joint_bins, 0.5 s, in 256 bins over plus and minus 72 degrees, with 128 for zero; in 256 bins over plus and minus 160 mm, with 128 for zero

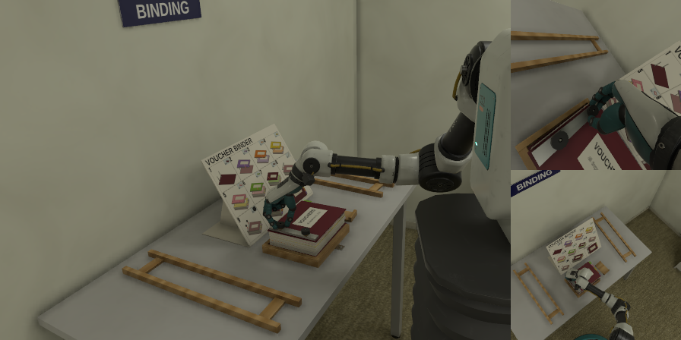R joints 6 38 91 42 -60 -8, 472 -436 96, 0 0 -100, 99 12 0, 17, tips 14 32 124, 24 65 126, 6 63 125, -10 41 57, -22 41 51. Torso joints 434. Base. Camera 235 659 696, 25 -90 -36, -97 -23 -9

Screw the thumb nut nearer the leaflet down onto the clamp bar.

138 98 121 45 101 223 6 128 128 128 128 128 128 128 128 128 128 129 127 128 128 128 128 128 128 128
